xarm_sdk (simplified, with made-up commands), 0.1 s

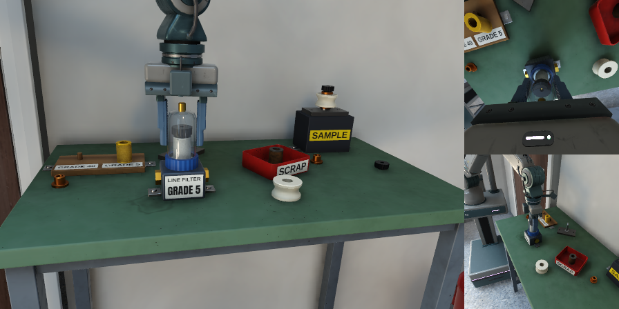R 592 296 98, 0 -1 -100, 100 -3 0, 48. Camera 605 -289 266, 12 94 -32, 99 -11 5
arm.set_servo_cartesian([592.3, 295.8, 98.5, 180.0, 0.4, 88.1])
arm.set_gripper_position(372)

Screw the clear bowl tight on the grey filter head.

arm.set_servo_cartesian([591.8, 295.2, 98.3, 180.0, 0.4, 88.1])
arm.set_gripper_position(542)
